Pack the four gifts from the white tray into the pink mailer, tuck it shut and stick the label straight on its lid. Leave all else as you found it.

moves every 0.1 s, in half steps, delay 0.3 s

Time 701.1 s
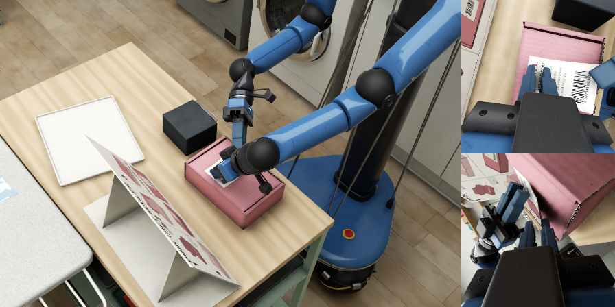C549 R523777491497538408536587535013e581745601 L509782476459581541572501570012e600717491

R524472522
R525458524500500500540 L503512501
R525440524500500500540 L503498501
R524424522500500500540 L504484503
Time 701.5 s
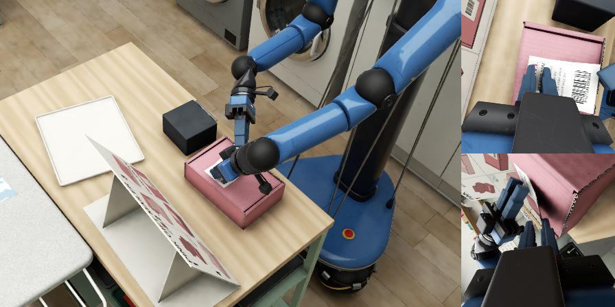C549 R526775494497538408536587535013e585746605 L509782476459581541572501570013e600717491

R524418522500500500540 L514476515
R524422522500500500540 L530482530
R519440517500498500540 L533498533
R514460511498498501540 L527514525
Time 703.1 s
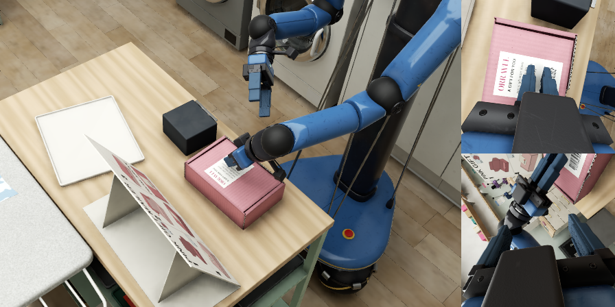C549 R535748502497538408535587535094e591745612 L520780487460582541572500570013e614732502

L498516501
hold
hold
hold
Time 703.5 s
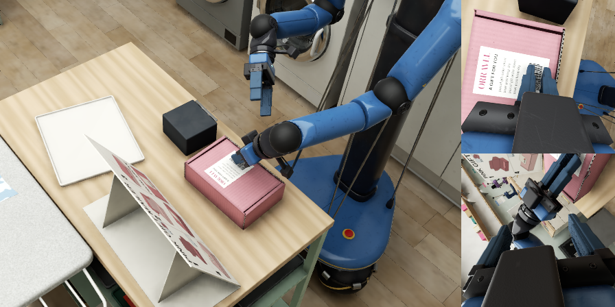C549 R535748503497538408535587535094e592745612 L523783490460582541572500570012e617733503

hold
hold
R498500501
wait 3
L497492499
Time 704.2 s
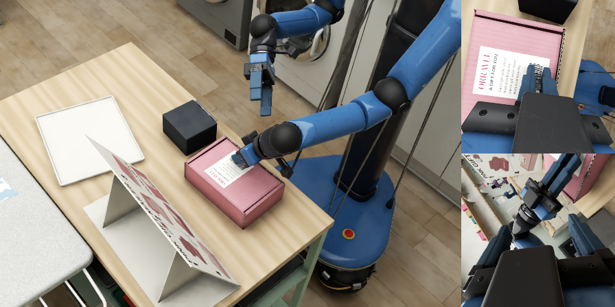C549 R535748503497538408535587535094e592745612 L523783490459582541572500570013e617733503

L498474496499500498540
L498450486500500500540
L498434472500500500540
L494422456500500500540
L495420443500500500540
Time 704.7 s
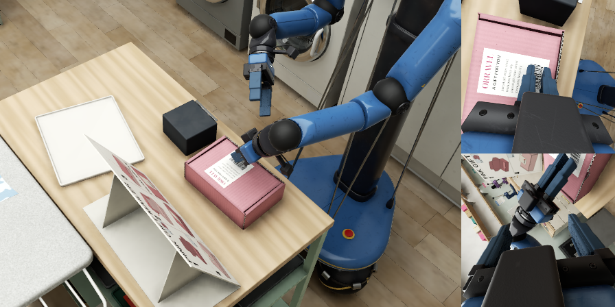C549 R535748503497538408535587535094e592745612 L522777488460582541572500570018e616733503

L493424439500500500540
L493430444502500499539
L496446460
L499466474
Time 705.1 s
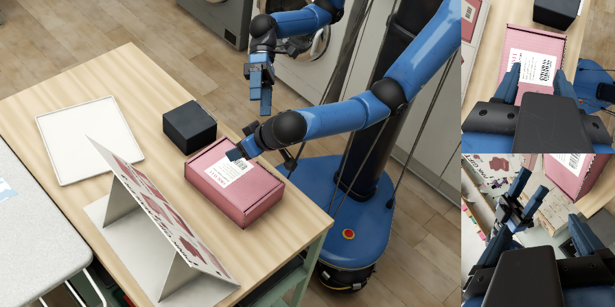C549 R535748503497538408535587535094e592745612 L521760477460582541571500570070e611727495

L499484489
L499494498
L500498500
hold
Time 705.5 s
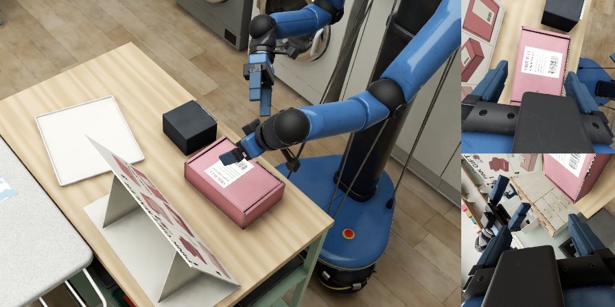C549 R535748503497538408535587535094e592745612 L521752470460582542572500570094e608723490

hold
hold
hold
hold
hold
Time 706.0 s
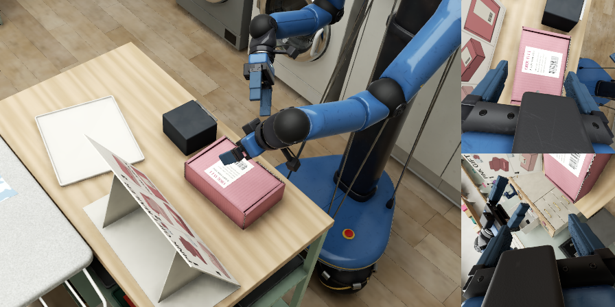C549 R535748503497538408535587535094e592745612 L520751470460582541572500570094e608723490

hold
hold
L500500500
hold
